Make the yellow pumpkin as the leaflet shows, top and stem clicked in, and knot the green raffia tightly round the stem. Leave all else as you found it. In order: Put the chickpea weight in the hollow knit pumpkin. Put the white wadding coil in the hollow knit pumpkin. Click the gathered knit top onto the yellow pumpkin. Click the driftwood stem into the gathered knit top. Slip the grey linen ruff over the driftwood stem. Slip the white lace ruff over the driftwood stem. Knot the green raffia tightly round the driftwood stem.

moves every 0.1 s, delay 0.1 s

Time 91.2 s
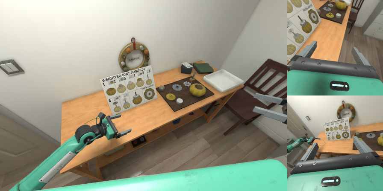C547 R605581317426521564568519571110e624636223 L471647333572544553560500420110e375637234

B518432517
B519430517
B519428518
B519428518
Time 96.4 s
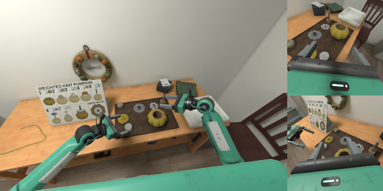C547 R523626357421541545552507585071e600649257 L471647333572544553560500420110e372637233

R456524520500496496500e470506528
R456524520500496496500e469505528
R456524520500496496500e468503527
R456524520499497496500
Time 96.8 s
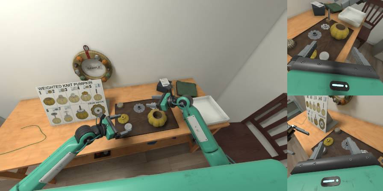C547 R505637366420545540547505588071e587651269 L471647332572544553560500420110e372637233

R456524520499497496500
R456524520500497496500
R456524520500496496500
R456524520500496496500
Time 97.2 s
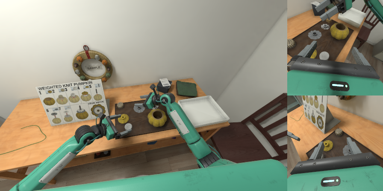C547 R486648375421550535543503590071e574650280 L471647332572544553560500420110e372637233

R457524521500497496500e463493525
R457524520499497496500e461491524
R456524520499497496500
R457524520500496496500
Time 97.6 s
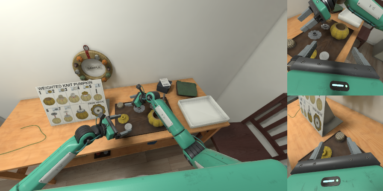C547 R467658384422555531538502593071e559646290 L471647332572544553560500420110e372637233

R459523520500497496500
R462521518500497497500
R472515513500498498500
R483509508500499498500
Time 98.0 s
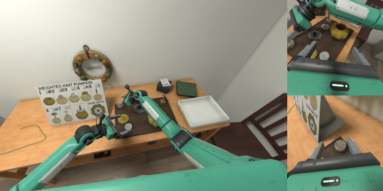C547 R451667392424559527533500594071e545638300 L472647332572544553560500420110e372637232

R493504503
hold
hold
hold
hold
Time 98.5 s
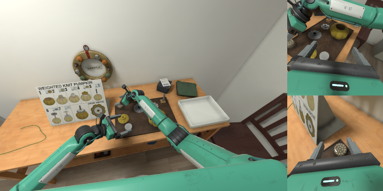C547 R449669393424560527533500594071e543637302 L471647332572544553560500420110e372637232

hold
hold
R502498499
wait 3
R505499501
R508499503
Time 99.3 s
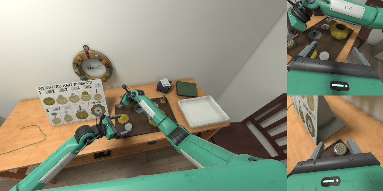C547 R449668393424560527533500594071e544637302 L471647332572544553560500420110e372637232

R509499504
R508498503
R506498501
hold
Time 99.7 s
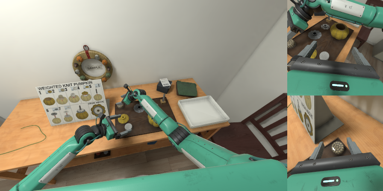C547 R452668395424560527533500594071e545637302 L471647332572544553560500420110e372637232

hold
hold
R500504500e494499500
R499510500e492498500
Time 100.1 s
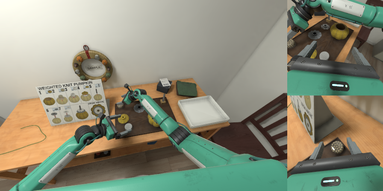C547 R453669395424560527533500594071e545637302 L471647332572544553560500420110e372637232

R498517500e491497501
R497520501e490497502
R498518501
R499512500
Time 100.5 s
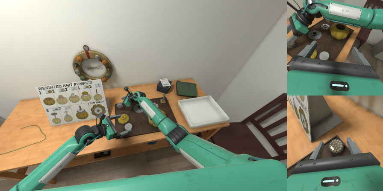C547 R451677396424560526533500594071e541636302 L471647332572544553560500420110e372637232

R500505500
hold
hold
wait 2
R501499499500500500473
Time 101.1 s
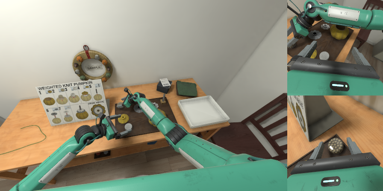C547 R451679396424559527533500594071e541636302 L471647332572544553560500420110e372637232

hold
hold
hold
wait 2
R502492498
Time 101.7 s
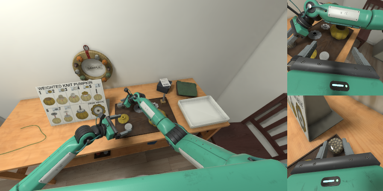C547 R451679396424560527533500594044e541636302 L471647332572544553560500420110e372637232

R507485496
R521482490
R535482484
R543481481e537517482
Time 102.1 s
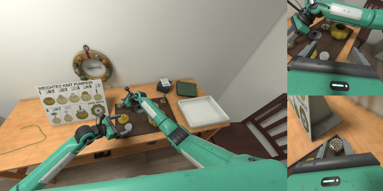C547 R457674393424560527533500594044e550640298 L472647332572544553560500420110e373637232

R546480480e537515481
R546480479
R546480479
R546480479
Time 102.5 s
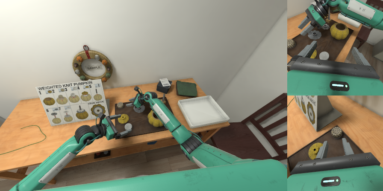C547 R475665385425560527533499594044e567646290 L471647332572544553560500420110e372637233

R546479479e537505482
R547480479e535503482
R547481479e536501482
R547483479e537499481
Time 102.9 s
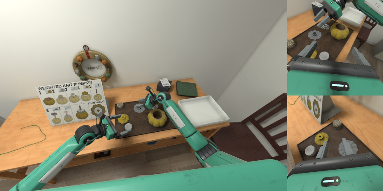C547 R495657376425560527533499594044e583648281 L471647332572544553560500420110e372637233

R548486479499500501500e537497479
R549492478e537496476
R549498478e536495473
R547504478e534495471
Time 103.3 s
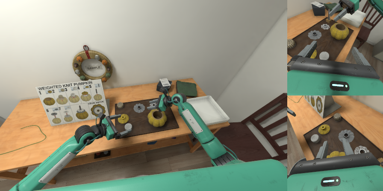C547 R515652366424560527533500594044e599646270 L471647332572544553560500420110e372637233

R542507480e529494472
R531507485
R520505491
R509502496
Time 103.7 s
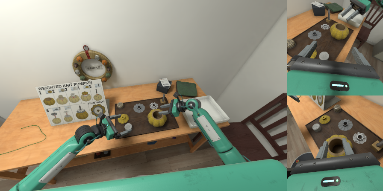C547 R530655359424559526533500594044e608644261 L471647332572544553560500420110e372637233

hold
hold
hold
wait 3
R499499498
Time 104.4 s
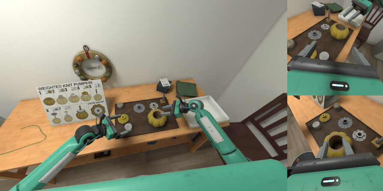C547 R532655359424560526533500594044e609644261 L471647332572544553560500420110e372637233

hold
hold
hold
R493501503500500500527
R484502507
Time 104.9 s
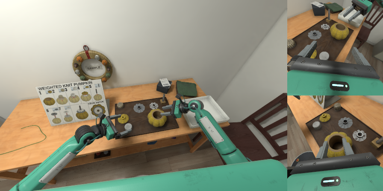C547 R531655359424560526533500594045e608644261 L471647332572544553560500420110e372637233

R470504512
R459507517
R453508520e462510526
R451508521e459508526
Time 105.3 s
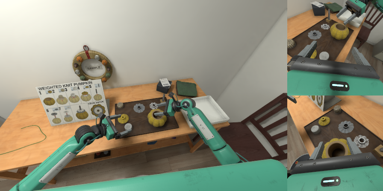C547 R517658365424560526533501594071e596648270 L471647332572544553560500420110e372637233

R450508520e459505526
R451508521e460502526
R451508521501500500500e460500526
R451508521e459497525
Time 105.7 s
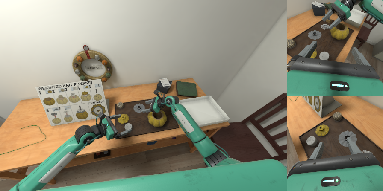C547 R499662374424559526533501594071e583649279 L471647332572544553560500420110e372637233

R452508521e459494524
R452508521e458491524
R452508521e458489524
R452509521e457486524
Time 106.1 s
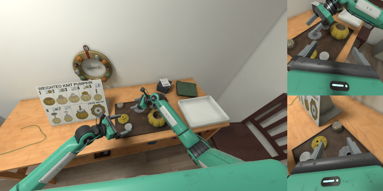C547 R475666385424559526532501595071e561645292 L471647332572544553560500420110e372637233

R453508521e457483524
R457507519e460481522
R468505514e469484516
R481503508
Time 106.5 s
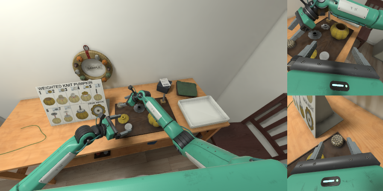C547 R456670394424559526532501595071e546638301 L471647332572544553560500420110e372637232

R493501503
R499499501
hold
hold
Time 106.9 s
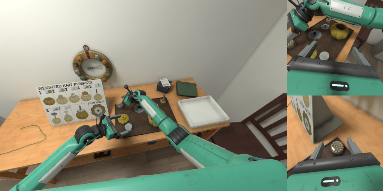C547 R452671396424559526533500594071e543637302 L471647332572544553560500420110e372637232

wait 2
R502499499
hold
R502499499
hold
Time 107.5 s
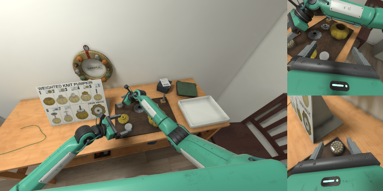C547 R452671396424559526533500594071e543637302 L471647332572544553560500420110e372637232

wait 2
R500503499
R499509499
R498516500
R497521501
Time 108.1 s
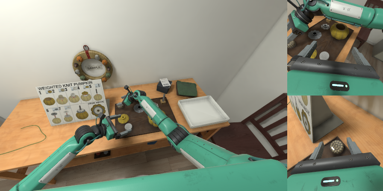C547 R452674396424559526533500594071e542637302 L471647332572544553560500420110e372637232

R497518500
R498512500
R500505500
hold
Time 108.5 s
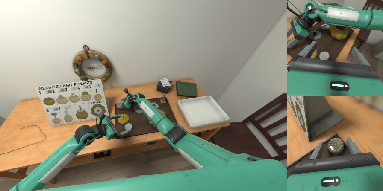C547 R450681396424559526533500594071e540635302 L471647332572544553560500420110e372637232

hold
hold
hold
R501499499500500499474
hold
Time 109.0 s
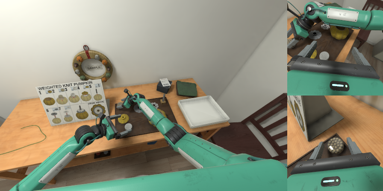C547 R450681396424560526533500594059e540635303 L471647332572544553560500420110e372637232

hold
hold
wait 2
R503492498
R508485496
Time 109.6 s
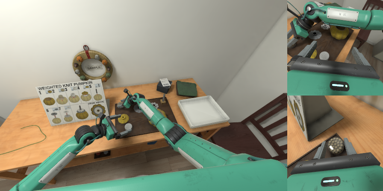C547 R451681396424560526533500594053e540636302 L472647332572544553560500420110e372637232

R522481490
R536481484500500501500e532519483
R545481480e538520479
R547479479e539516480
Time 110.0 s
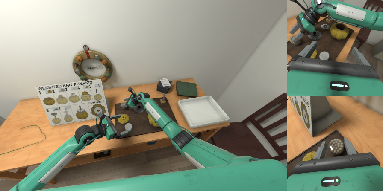C547 R463673390424560527533500594049e553643296 L472647332572544553560500420110e372637232

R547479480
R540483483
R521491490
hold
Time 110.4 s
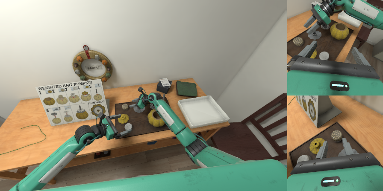C547 R478666384424560527533500594045e566647289 L471647332572544553560500420110e372637233

hold
R496501501500500500526
R491502503
R482506507
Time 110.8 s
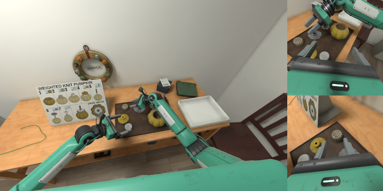C547 R476667384424560527533500594071e565646290 L471647332572544553560500420110e372637233

R474509510
R469511511
R470510511
R478507508
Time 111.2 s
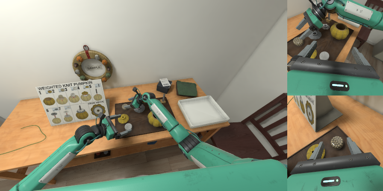C547 R464672390424560526533500594071e555643296 L471647332572544553560500420110e372637232

R487504505
hold
R500499500
hold
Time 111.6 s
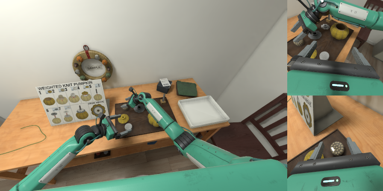C547 R461673391424560526533500594071e552641297 L471647332572544553560500420110e372637232

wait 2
R502501499
R503503498
R504504498
R504504499
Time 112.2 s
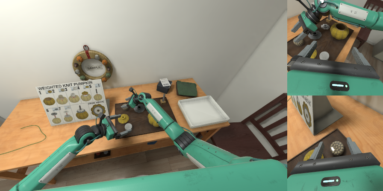C547 R461674391424560526533500594071e552642297 L471647332572544553560500420110e372637232

R502505500
R500508500
R498513500e491499500
R497517500
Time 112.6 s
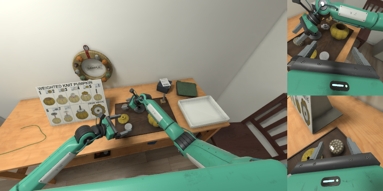C547 R461677391424560527533500594071e552642297 L471647332572544553560500420110e372637233

R497514499
R499509500
R500504499
hold
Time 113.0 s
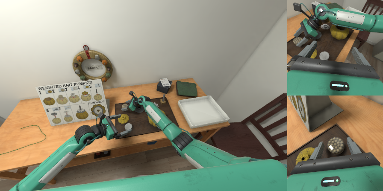C547 R460683392424560526533500594071e549641297 L471647332572544553560500420110e372637232

R501499499
hold
R501498499500500500474
hold
R501499499
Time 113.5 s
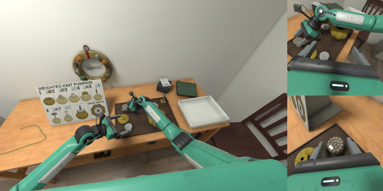C547 R460683391424560526533500594059e549642297 L471647332572544553560500420110e372637232

hold
hold
hold
R503492499
R508485497
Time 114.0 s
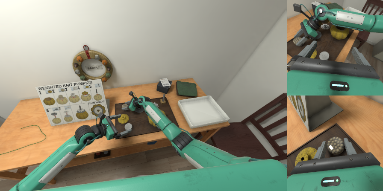C547 R460683391424560526533500594053e549642297 L471647332572544553560500420110e372637233

R521478491
R534474485
R542471482e536511483
R544470481e536509483
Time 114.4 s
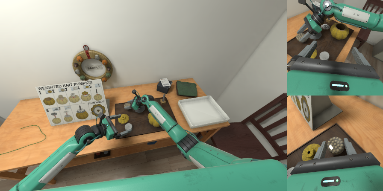C547 R470674387425560527533500594053e562646291 L471647332572544553560500420110e372637232

R545471481e537506484
R545473481e537503485
R547476481e538502484
R548480480e539501482
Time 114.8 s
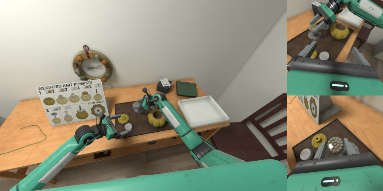C547 R487664380425560527533500594053e574648286 L471647332572544553560500420110e372637233

R550486479e539500479
R551492478e539498476
R552498478e539497473
R552502478e537495472
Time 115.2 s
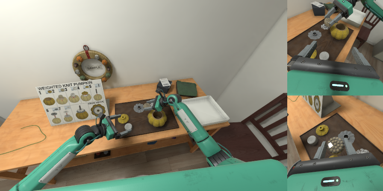C547 R510657370425560527533500594053e595647273 L471647332572544553560500420110e372637233

R550503479
R545503481
R534503485
R522501490
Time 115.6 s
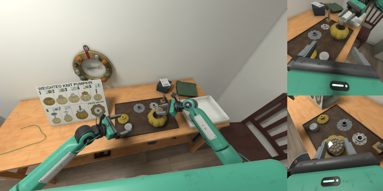C547 R530659361424560526533500594053e608644262 L471647332572544553560500420110e372637233

R510500495
hold
hold
R500499499
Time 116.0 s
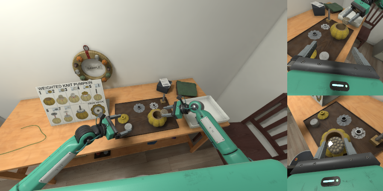C547 R534659359424560526533500595053e610643260 L471647332572544553560500420110e372637233

hold
hold
R499499499
hold
R499499499
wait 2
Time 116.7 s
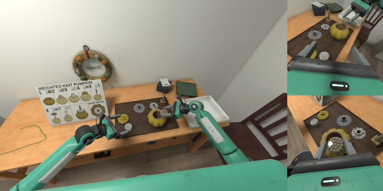C547 R534659359424560526533500595053e610643260 L471647332572544553560500420110e372637233

R495499499
R490499500
R482499502
R477500503e483507509
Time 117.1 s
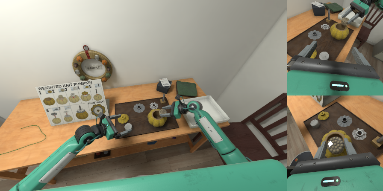C547 R529659360424560526533500595053e608644262 L471647332572544553560500420110e372637233

R480499502
R486500501
R494505500
R499512499
